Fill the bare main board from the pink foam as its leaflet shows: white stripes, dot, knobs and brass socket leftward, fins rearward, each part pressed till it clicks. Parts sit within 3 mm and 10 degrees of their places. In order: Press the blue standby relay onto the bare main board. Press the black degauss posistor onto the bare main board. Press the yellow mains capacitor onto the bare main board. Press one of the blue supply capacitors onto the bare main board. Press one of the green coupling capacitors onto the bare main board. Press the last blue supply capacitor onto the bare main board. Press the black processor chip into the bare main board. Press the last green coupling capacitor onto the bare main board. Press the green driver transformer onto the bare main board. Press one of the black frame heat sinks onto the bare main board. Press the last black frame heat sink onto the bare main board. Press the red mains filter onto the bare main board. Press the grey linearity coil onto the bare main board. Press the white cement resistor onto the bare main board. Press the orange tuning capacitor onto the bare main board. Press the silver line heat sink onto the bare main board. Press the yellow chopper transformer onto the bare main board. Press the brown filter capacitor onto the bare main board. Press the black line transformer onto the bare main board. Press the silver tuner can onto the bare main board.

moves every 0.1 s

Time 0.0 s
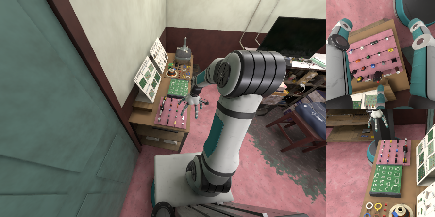C553 R547665378500600500400500493158t500410647i585472647m553573647r447573647l415472647e542536301

R501499499
Ri502499499l498499499
Ri510497495l490497495
Ri519494489l481494489
Ri518494489l482494489
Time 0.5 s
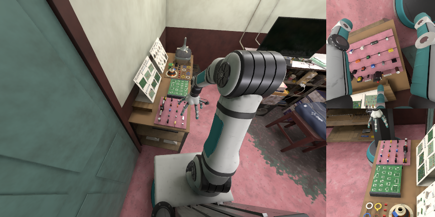C553 R547665378500600500400500493158t500410647i598468640m553573647r447573647l402468640e542536301

Ri516495489l484495489
Ri512496491l488496491
hold
hold
hold
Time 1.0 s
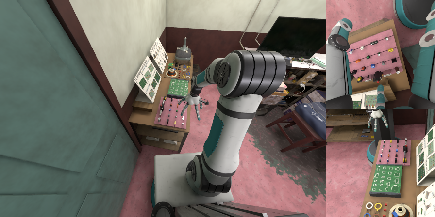C553 R547665378500600500400500493158t500410647i613463629m553573647r447573647l387463629e542536301

B500498502
B500492509
B501484518
B502475526
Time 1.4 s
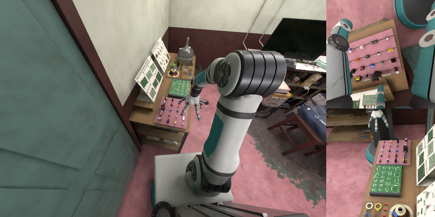C553 R548665378500600500400500493158t500410647i613463629m553573647r447573647l387463629e543536301

B502467534
B502460543
B503454551
B505448557
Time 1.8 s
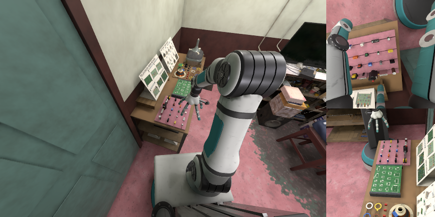C553 R548665378500600500400500493158t500410647i613463629m553573647r447573647l387463629e541536301

B506442563
R501500500 B506437568
B506433572
B507431576
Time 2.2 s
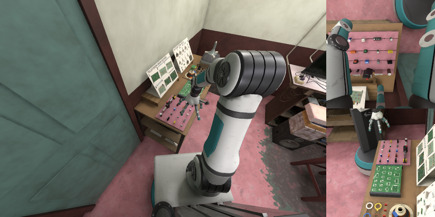C553 R548665378500600500400500493158t500410647i613463629m553573647r447573647l387463629e540536301

B507429578
B507428579
B508428579
B508429578
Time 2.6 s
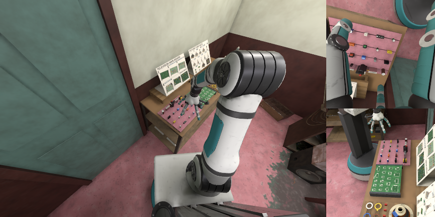C553 R547665378500600500400500493158t500410647i613463629m553573647r447573647l387463629e542536302

B507430575
B506433572
B506437569
B505442564
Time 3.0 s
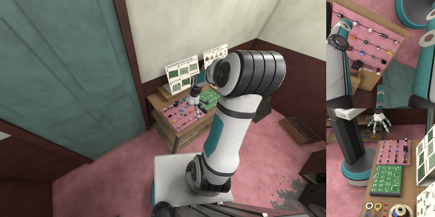C553 R547665378500600500400500493158t500410647i613463629m553573647r447573647l387463629e540536301

B505447558
B504454551
B503460544
B502467536
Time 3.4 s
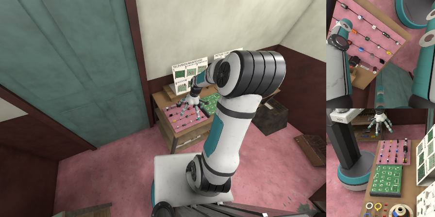C553 R547665378500600500400500493158t500410647i613463629m553573647r447573647l387463629e541536301

B501475527
B501483518
B500492509
hold
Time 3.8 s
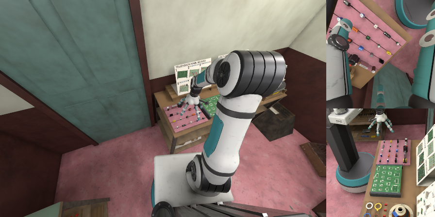C553 R547665378500600500400500493158t500410647i613463629m553573647r447573647l387463629e541536301

hold
hold
hold
hold
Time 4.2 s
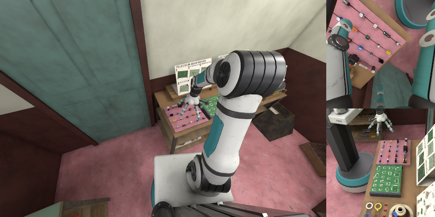C553 R547665378500600500400500493158t500410647i613463629m553573647r447573647l387463629e542536301

B500498501
B501492503
B503484505
B505475508
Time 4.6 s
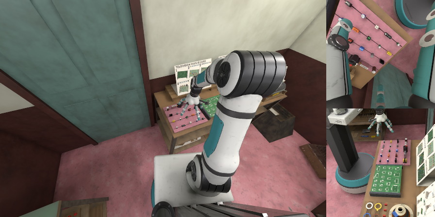C553 R548665378500600500400500493158t500410647i613463629m553573647r447573647l387463629e542536301

B507467511
B508459514
B509452516
B510447518
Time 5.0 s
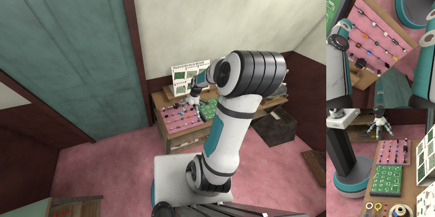C553 R548665378500600500400500493158t500410647i613463629m553573647r447573647l387463629e543536301

B512442520
B513437521
B513434522
B514431523
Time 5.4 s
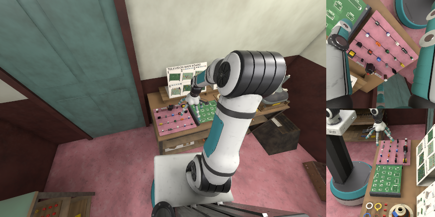C553 R547665378500600500400500493158t500410647i613463629m553573647r447573647l387463629e539536300

B514430524
B515429525
B514430524
B514431523
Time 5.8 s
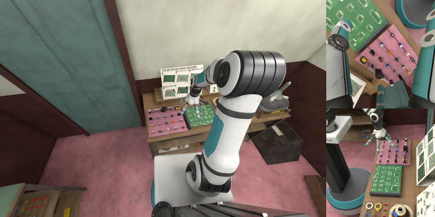C553 R547665378500600500400500493158t500410647i613463629m553573647r447573647l387463629e539536300

B513434522
B513437522
B512442520
B511447518
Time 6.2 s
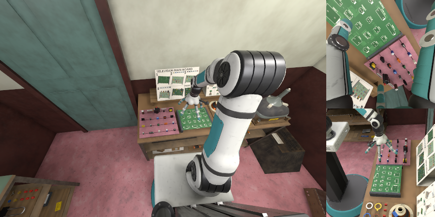C553 R547665378500600500400500493158t500410647i613463629m553573647r447573647l387463629e542536301

B509453516
B507460513
B506468511
B505476508
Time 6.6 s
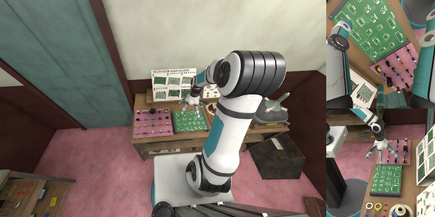C553 R547665378500600500400500493158t500410647i613463629m553573647r447573647l387463629e540536301

B503483506
hold
hold
hold
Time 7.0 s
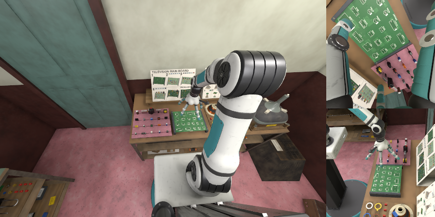C553 R547665378500600500400500493158t500410647i613463629m553573647r447573647l387463629e542536301

hold
hold
R499501500500501500500t500501500
R495504500500503500500t500504500m498497500r502497500
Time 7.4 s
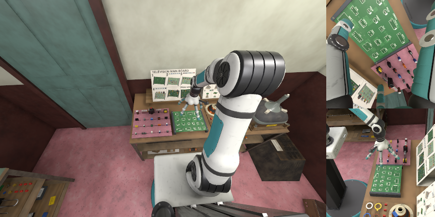C553 R547666378500600500400500494158t500411647i613463629m553573647r447573647l387463629e542536301

R486512501500509500500t500508500m496494500r504494500
R476519502500514500500t500510500m494492500r506492500
R465525503501520500500t500510500m494491500r506491500
R458529504501524501500t500508500m494491500r506491500
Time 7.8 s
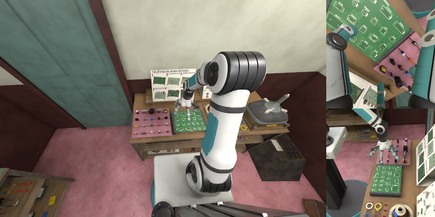C553 R535675380500600500402500518139t500423647i613463629m546563647r454563647l387463629e539539307

R454531504500527501500t500506500m494491500r506491500
R454530505500527500500t500505500m493491500r507491500
R454526505501527500500t500505500m493491500r507491500
R454521505501527501500t500507500m493491500r507491500
